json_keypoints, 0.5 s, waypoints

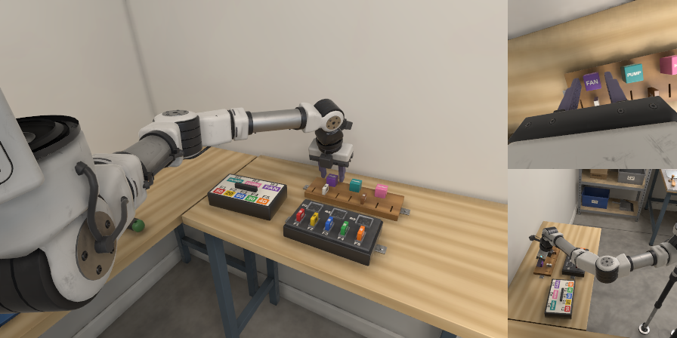R 929 -49 50, 34 1 -94, -1 -100 -1, 44. Camera 185 -286 496, 72 51 -47, 54 -84 -8
{"arm": {"points": [888.9, -50.2, 163.4, 929.6, -17.1, 50.7, 929.2, -81.5, 50.1]}}

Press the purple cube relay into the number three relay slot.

{"arm": {"points": [888.9, -49.2, 153.5, 929.9, -38.5, 40.7, 929.7, -58.5, 40.6]}}
